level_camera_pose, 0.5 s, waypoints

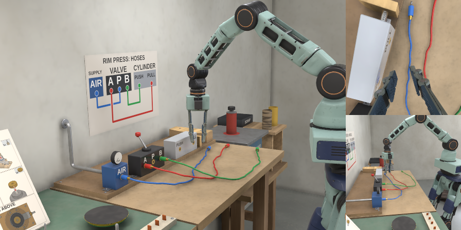R 95 411 1652, -1 100 0, 100 1 1, 34. Base. Camera 511, 0 19 98, 100 2 0
R524603663499600500600501501034 B500500500

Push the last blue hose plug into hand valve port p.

R546605696500600501595501470034
